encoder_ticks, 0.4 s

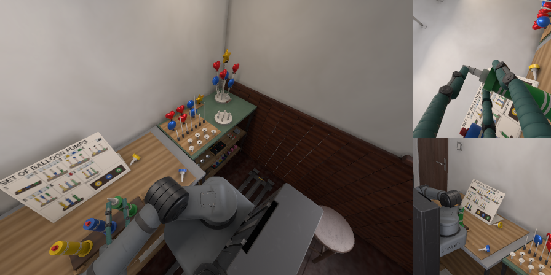R joints -48 -48 93 88 -108 141 -24, 372 290 216, 81 -47 35, -28 -84 -47, 58. Torso joints 808. Base. Camera -8 114 847, 45 -44 -78, -70 -71 0
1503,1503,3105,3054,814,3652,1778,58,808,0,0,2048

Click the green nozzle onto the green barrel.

1495,1514,3131,3020,814,3638,1775,49,807,0,0,2048
